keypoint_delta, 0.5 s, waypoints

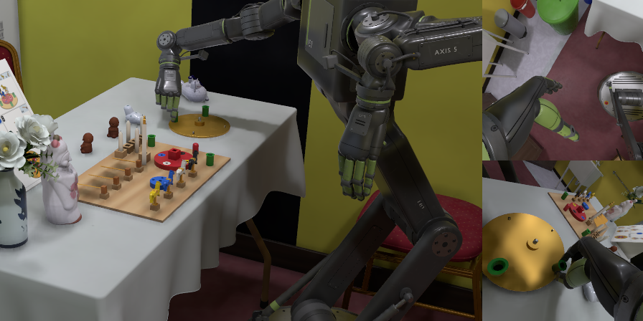R -155 870 2254, -1 100 -3, 9 -3 -100, 7, tips 15 30 124, 16 59 125, 7 45 63, -10 43 56, -22 42 51. L 265 606 1359, 37 83 42, 54 -56 62, 96, tips 15 12 123, 21 -106 124, 4 -106 125, -13 -107 122, -28 -104 102. Base. Camera 1635, 2 41 91, 100 -6 0

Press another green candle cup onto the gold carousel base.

R500498501501500492500501507t501514496i502486495m500500500r500500500l500500500 L499500501501499499501500499 B500500500
